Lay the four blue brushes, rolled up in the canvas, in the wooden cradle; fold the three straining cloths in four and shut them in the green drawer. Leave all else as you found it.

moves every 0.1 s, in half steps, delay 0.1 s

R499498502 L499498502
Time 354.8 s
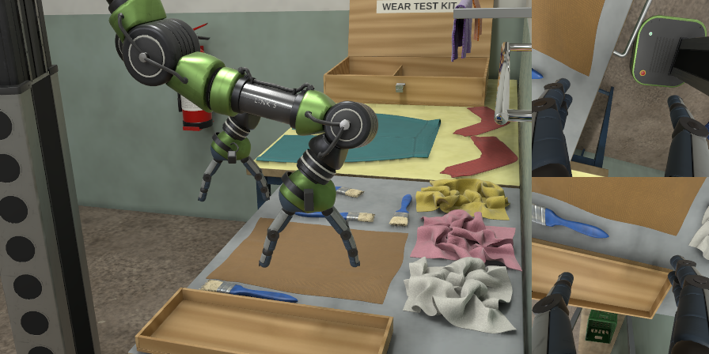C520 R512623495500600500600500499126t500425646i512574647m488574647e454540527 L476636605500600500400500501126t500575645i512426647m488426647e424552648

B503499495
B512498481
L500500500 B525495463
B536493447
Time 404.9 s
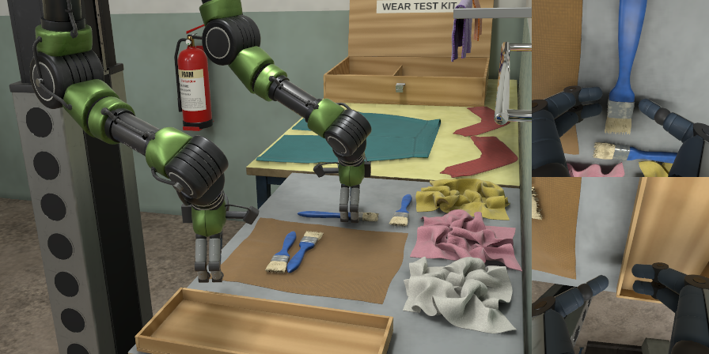C520 R471635507500600500493500400028t500477629i512522631m488522631e408552543 L543650595500600502523498597043t500531629i512471630m488470631e479549621

hold
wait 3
L498502501
L498504501
L500506500
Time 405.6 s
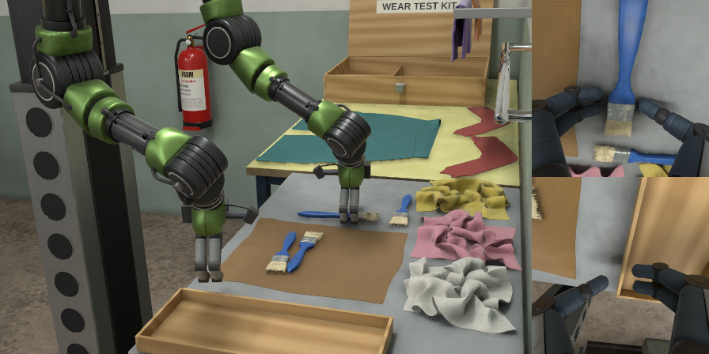C520 R471635507500600500493500400028t500477629i512522631m488522631e408552543 L543650595500600502523498597043t500531629i512471630m488470631e479549620

hold
L499502503
hold
Lt500500501m500499501
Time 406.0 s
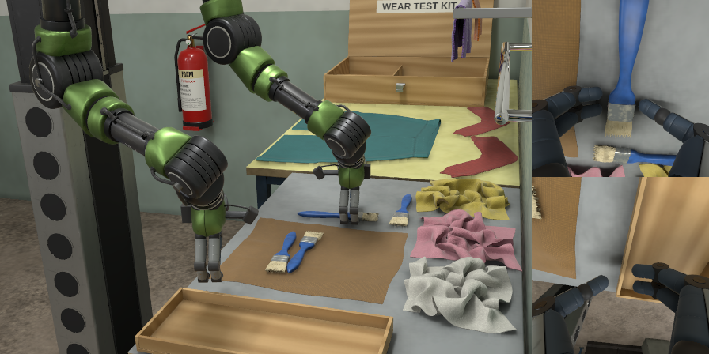C520 R471635507500600500493500400028t500477629i512522631m488522631e408552543 L543651595500600502523498597043t500531629i512471630m488471630e480549620

R498498501
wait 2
Lt500495500i500504500m500505500
L498502501
Lt500495500i500504500m500505500
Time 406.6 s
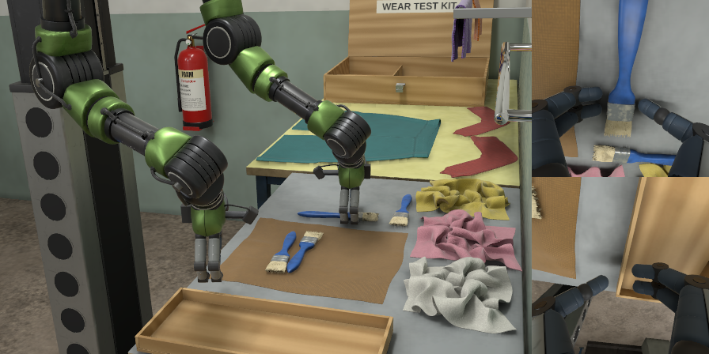C520 R471635507500600500493500400028t500477629i512522631m488522631e408552543 L543651595500600502523498597041t500530629i512471630m488471630e480549620

Lt500495500i500504500m500505500
L498500501i500504500m500505500
Lt500500501i500504500m500502500
Li500504501m500499500
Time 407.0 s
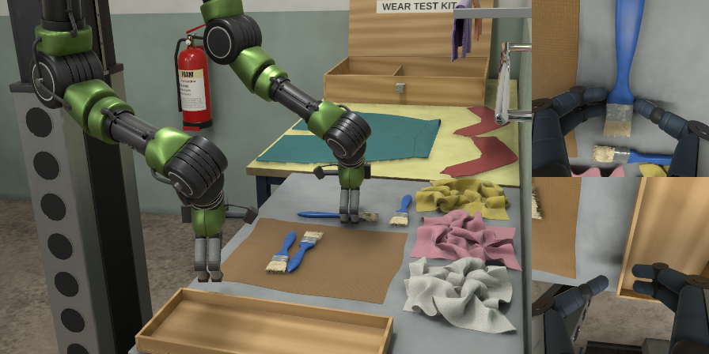C520 R471635507500600500493500400028t500477629i512522631m488522631e408552543 L543651595500600502523498597031t500525629i512476630m488476631e480549620

L498502501t500501500i500504501
Lt500499500i500499500m500501500
Lt500496499i500501499m500503499
Lm500504499
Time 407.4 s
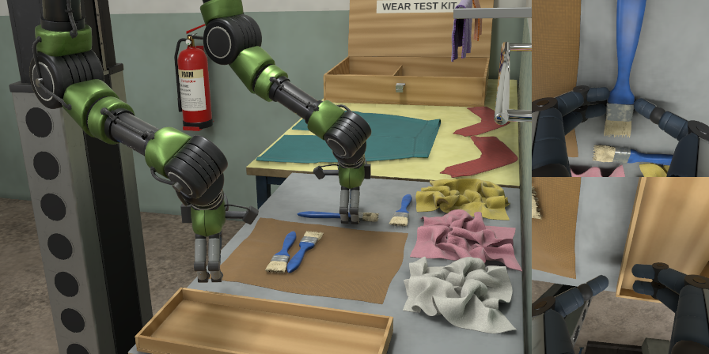C520 R471635507500600500493500400028t500477629i512522631m488522631e408552543 L543651595500600502523498597031t500525629i512479631m488476631e480549620

Li500502499
hold
hold
Li500502499
L498500501
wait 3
L498496501
L498492501
L498486501
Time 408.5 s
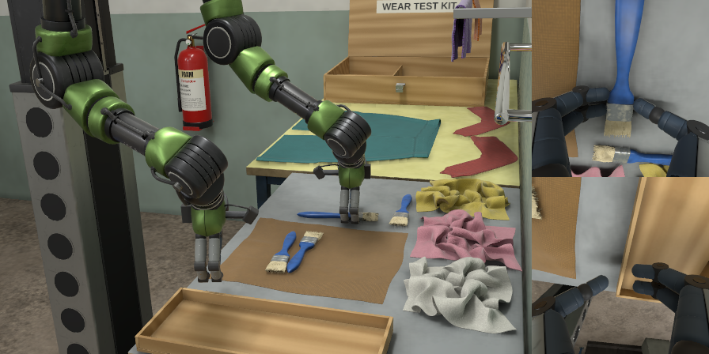C520 R471635507500600500493500400028t500477629i512522631m488522631e408552543 L543650595500600502523498597029t500524629i512479630m488477631e480549620

L498482501
L498478501
L498476501
L500474500
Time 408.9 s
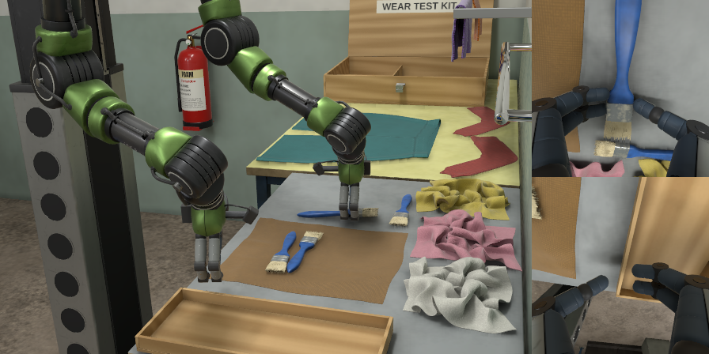C520 R471635507500600500493500400028t500477629i512522631m488522631e408552543 L543648595500600502523498597029t500524629i512479630m488477631e478550621

L500474500
L498474501
L498476501
L498482501
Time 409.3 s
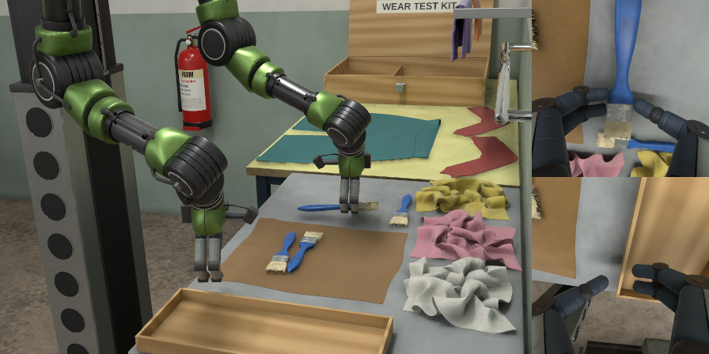C520 R471635507500600500493500400028t500477629i512522631m488522631e408552543 L543644595500600502523498597029t500524629i512479630m488477631e476550622

hold
hold
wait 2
L495494498500494500500
L488490491498486501500
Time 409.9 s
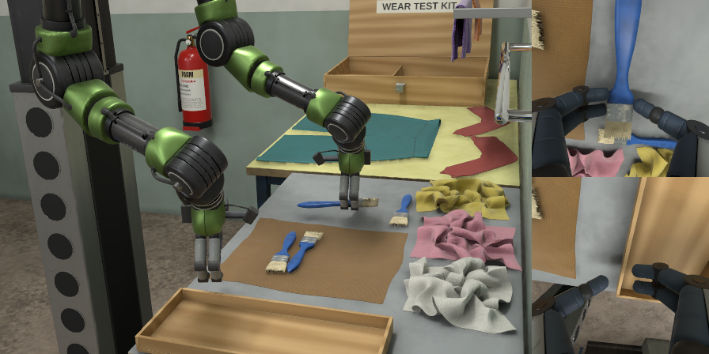C520 R471635507500600500493500400028t500477629i512522631m488522631e408552543 L543642595500600502523498597029t500524629i512479630m488477631e475550623

L482484485497476499500
L476482479497466499500
R498500501 L470482477497462499500
L469482473498460501500
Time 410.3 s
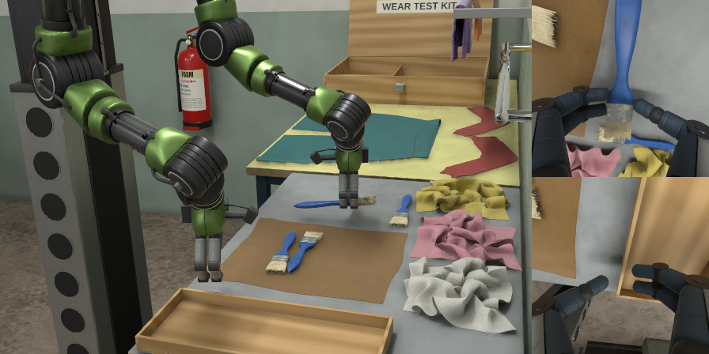C520 R471635507500600500493500400028t500477629i512522631m488522631e408552543 L541640593500600501513499599029t500524629i512479630m488477631e475550623

L471486472498460501500
L471490472498458501500
L473494471497458499500
L473496471497458499500
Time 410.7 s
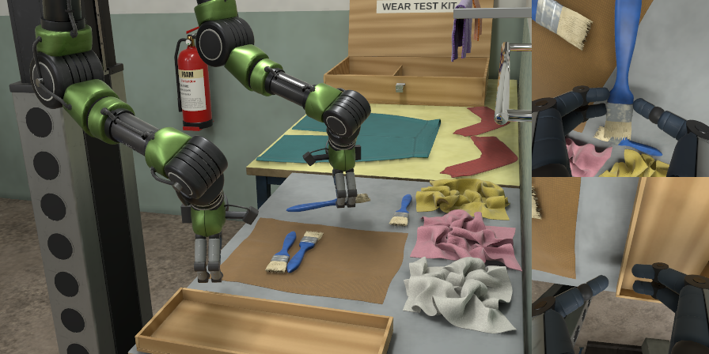C520 R471635507500600500493500400028t500477629i512522631m488522631e408552543 L536638589500600500490500600029t500524629i512479630m488477631e475550622

L472498470497460499500
L470498470498460501500
L470498470498460501500
L470498470498458501500
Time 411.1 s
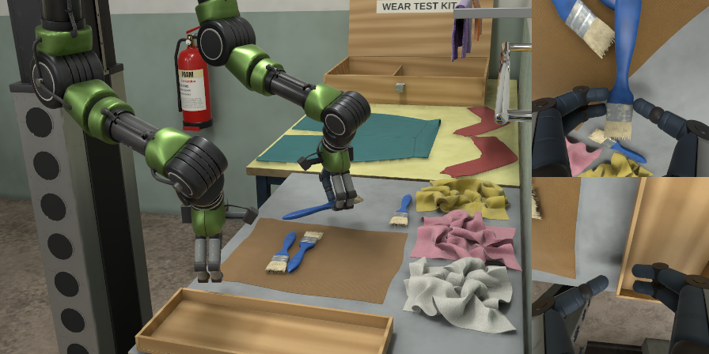C520 R471635507500600500493500400028t500477629i512522631m488522631e408552543 L532638584501600499468501595029t500524629i512479630m488477631e476550620

L473498471497458499500
L472500470497458499500
L472500470497460499500
L470500470498460501500
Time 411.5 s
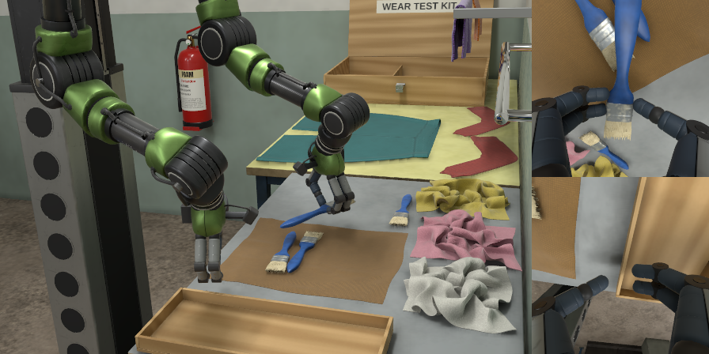C520 R471635507500600500493500400028t500477629i512522631m488522631e408552543 L528638579502600499448502585029t500524629i512479630m488477631e477549619

L470498470498460501500
L470498470500458500500
L471498468500458500500
L471500466500458500500
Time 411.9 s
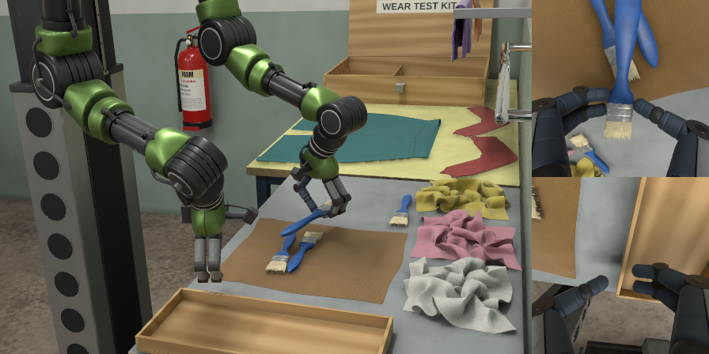C520 R471635507500600500493500400028t500477629i512522631m488522631e408552543 L523638574503600499430503571029t500524629i512479630m488477631e477549618

L468502465499460503500
L468502463499460504500
L468504463499460504500
L472506463499460504500
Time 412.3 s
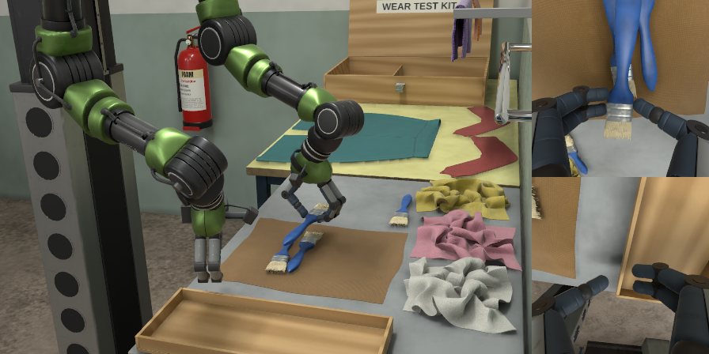C520 R471635507500600500493500400028t500477629i512522631m488522631e408552543 L519638568502600500416502554029t500524629i512479630m488477631e477549616

L477516470499468504500
L481526477499478503500
L487534488
L492532494
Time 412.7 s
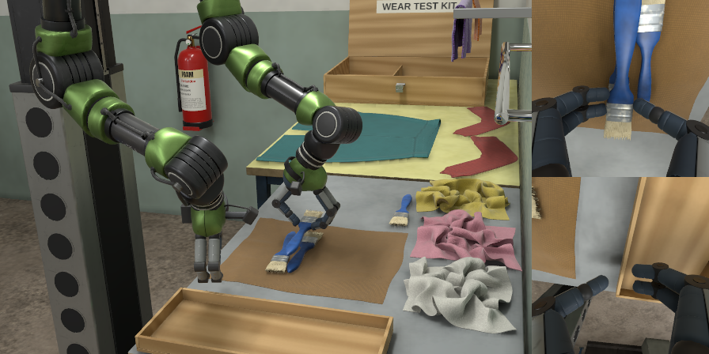C520 R471635506500600500493500400028t500477629i512522631m488522631e408552543 L515640563500600500407500537029t500524629i512479630m488477631e478548614

L497522499
hold
hold
hold
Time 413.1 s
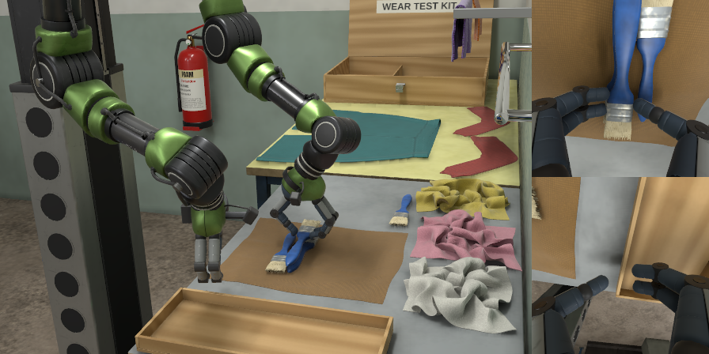C520 R471635506500600500493500400028t500477629i512522631m488522631e408552543 L514645562500600500406500535029t500524629i512479630m488477631e480547611

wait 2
L498502501
L498504501
L498506501
L498508501
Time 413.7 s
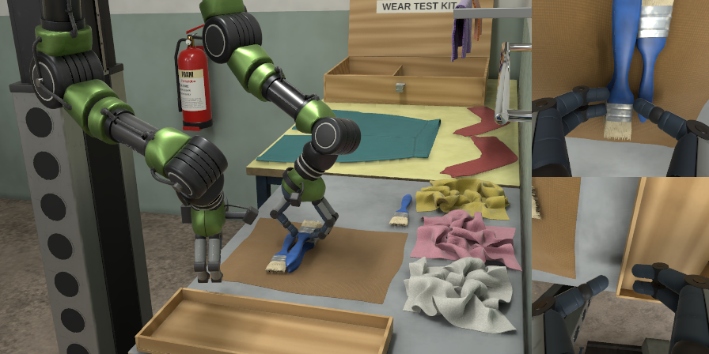C520 R471635507500600500493500400028t500477629i512522631m488522631e408552543 L514645562500600500406500535029t500524629i512479630m488477631e480547611

L498508501
L498508501
L499506503
L499506503
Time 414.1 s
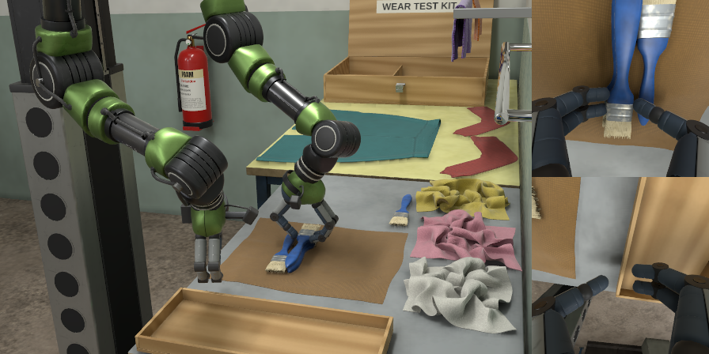C520 R471635506500600500493500400028t500477629i512522631m488522631e408552543 L514647561500600500406500535029t500524629i512479630m488477631e481547610

hold
hold
L498502501
hold
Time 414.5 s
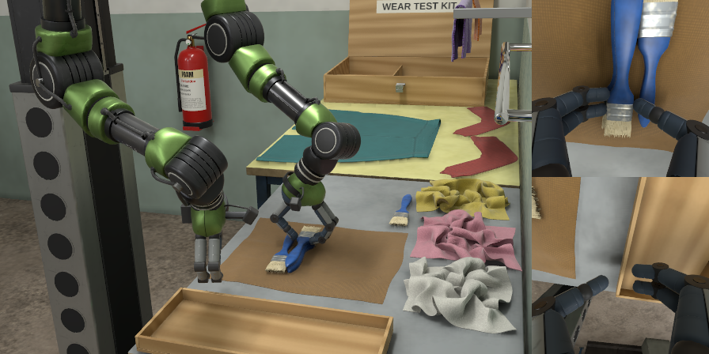C520 R471635506500600500493500400028t500477629i512522631m488522631e408552543 L514647562500600500406500535029t500524629i512479630m488477631e481546610

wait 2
L499498503i500501501
L501496502t500499500i500500501m500501500
Lt500501500i500499500m500499500
L502496499t500502500i500498500m500498500
Lt500504500i500497500m500496500
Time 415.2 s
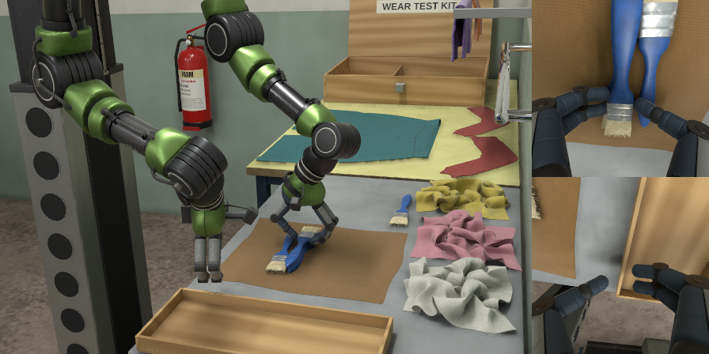C520 R471635506500600500493500400028t500477629i512522631m488522631e408552543 L514647562500600500406500535030t500525630i512479630m488476631e481546610

L500496500t500504500i500495500m500495500
L499494503t500505500i500494500m500495500
L499490503t500503500i500495500
L499480503
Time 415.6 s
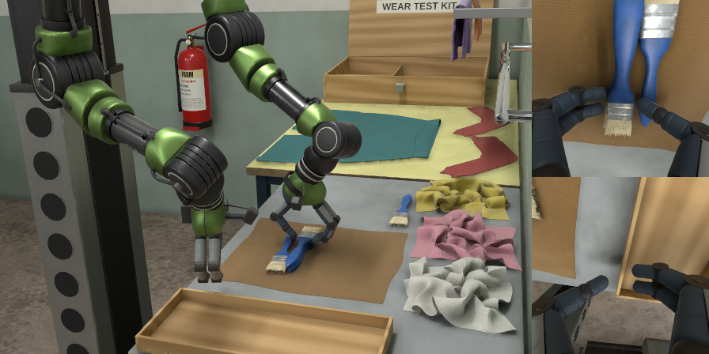C520 R471635506500600500493500400028t500477629i512522631m488522631e408552543 L514647561500600500406500535039t500529630i512474630m488471631e481546610

L499468503
L503460509
L510456516
L510468517
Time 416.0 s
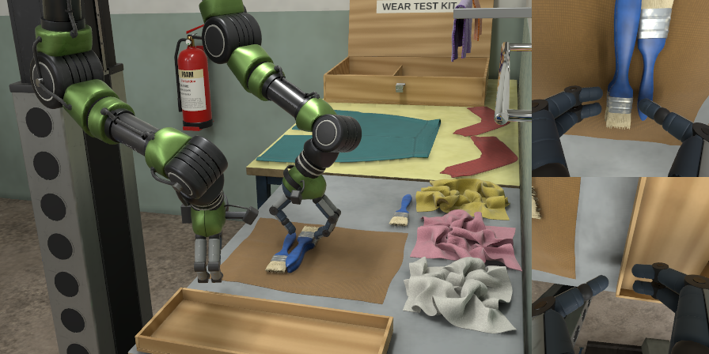C520 R471635506500600500493500400028t500477629i512522631m488522631e408552543 L515643562500600500406500535043t500531630i512471630m488470631e479547612

hold
Li500499501
L499498503
Li500499500
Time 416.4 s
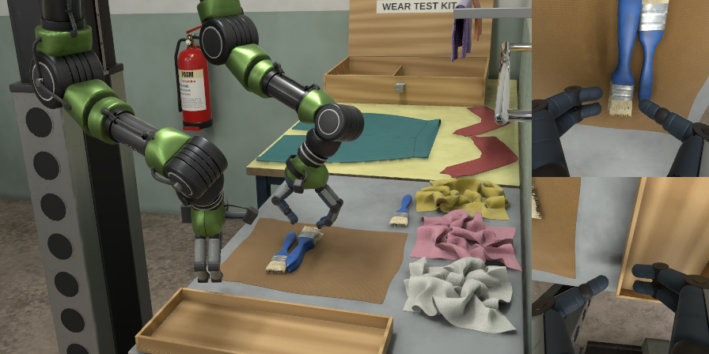C520 R471635507500600500493500400028t500477629i512522631m488522631e408552543 L516639564500600500406500535043t500531630i512470631m488470631e478548615

hold
B503500500
B514500501
B528500501
B540500502
